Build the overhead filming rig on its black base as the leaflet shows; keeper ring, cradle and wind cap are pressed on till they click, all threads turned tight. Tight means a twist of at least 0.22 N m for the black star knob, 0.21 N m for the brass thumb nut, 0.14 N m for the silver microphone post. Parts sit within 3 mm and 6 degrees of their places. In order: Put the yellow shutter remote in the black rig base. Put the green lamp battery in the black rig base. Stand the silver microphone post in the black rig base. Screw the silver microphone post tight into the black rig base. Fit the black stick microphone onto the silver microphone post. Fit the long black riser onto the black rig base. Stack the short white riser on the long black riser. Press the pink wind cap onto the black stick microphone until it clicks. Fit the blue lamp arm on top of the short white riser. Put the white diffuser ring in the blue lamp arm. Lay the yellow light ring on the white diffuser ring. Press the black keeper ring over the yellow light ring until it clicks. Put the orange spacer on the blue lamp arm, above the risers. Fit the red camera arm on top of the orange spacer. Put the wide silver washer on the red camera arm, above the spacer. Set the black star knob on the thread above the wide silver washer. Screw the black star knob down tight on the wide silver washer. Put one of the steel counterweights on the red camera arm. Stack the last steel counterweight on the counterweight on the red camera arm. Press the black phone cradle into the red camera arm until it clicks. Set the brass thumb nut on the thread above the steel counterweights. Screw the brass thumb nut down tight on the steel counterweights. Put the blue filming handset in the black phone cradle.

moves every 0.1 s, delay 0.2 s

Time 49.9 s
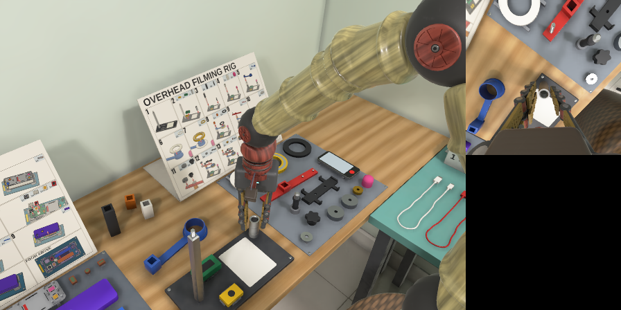C540 R513683407500600500599500485032e561541348

R501498500500440500500
R501499499500440500500
R501499500500440500500
R501499500500441500500
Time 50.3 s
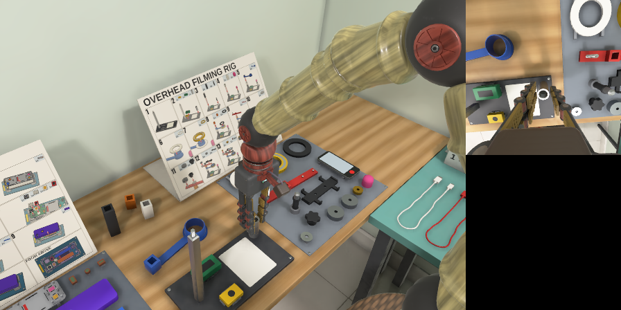C540 R514683407500600500578500563032e561541348

R501498500501441501500
R501499499500440501500
R501499499500440500500
R501499500500440500500
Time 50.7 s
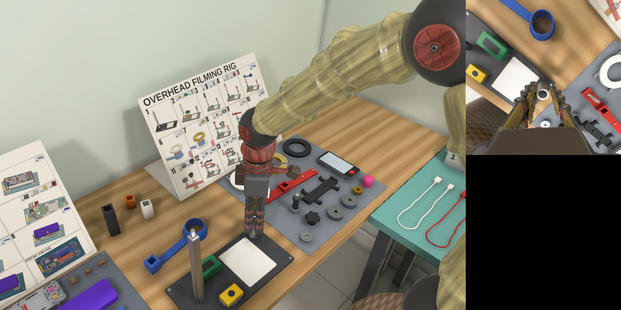C540 R514683407500600500496500600032e561541348

R501498500501440500500
R501498500501440500500
R501498500500440500500
R501499500500441500500
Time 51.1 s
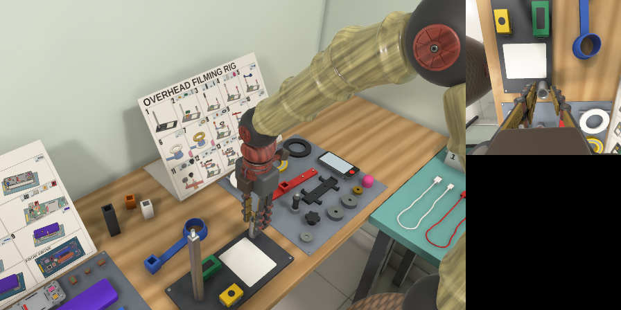C540 R514683407500600500424500565032e561541348

R501499500500441501500
R501499499500441501500
R501498499500454500500
R501498500500476500500
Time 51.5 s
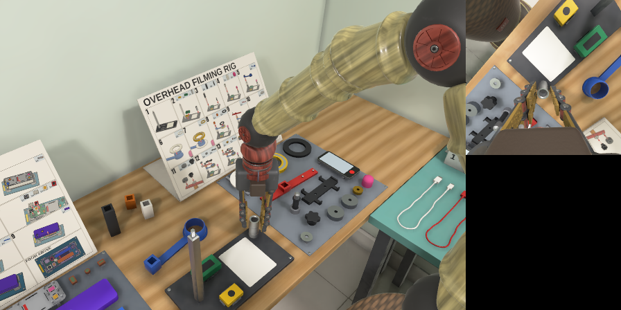C540 R513683407500600500400500498032e561541348

hold
hold
R501499499500501500485
hold
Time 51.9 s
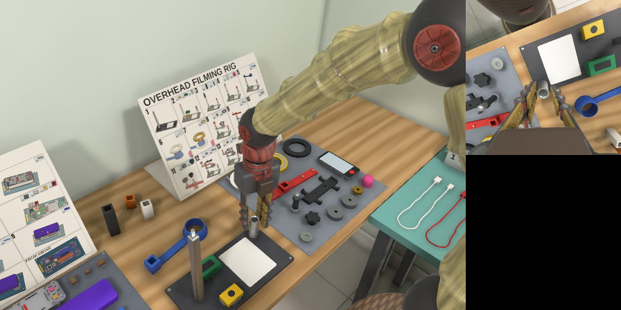C540 R513683407500600500409500458032e561541348

hold
hold
hold
R501498500
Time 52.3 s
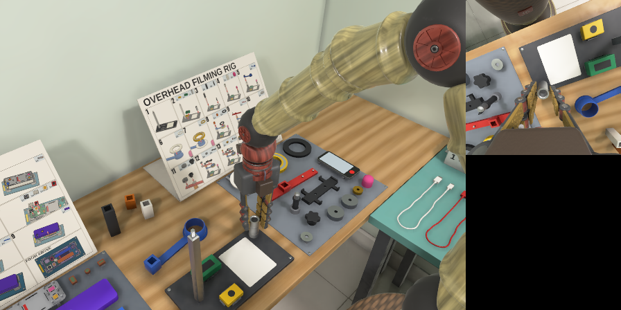C540 R513683407500600500409500458030e561541348

hold
hold
R501498500500500500490
R501498500500514500500
R501498500500537500500
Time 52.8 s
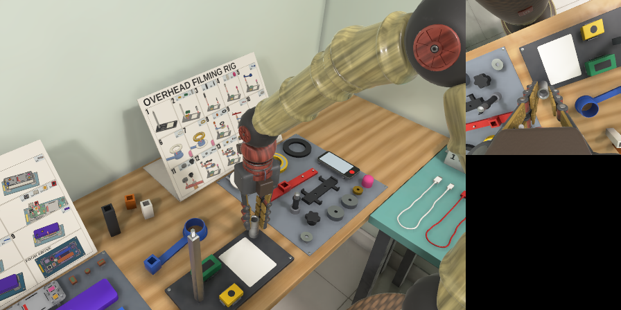C540 R514683407500600499409500458023e561541348

R501498500500554500500
R501498500500559500500
R501498500500559500500
R501498500500560500500
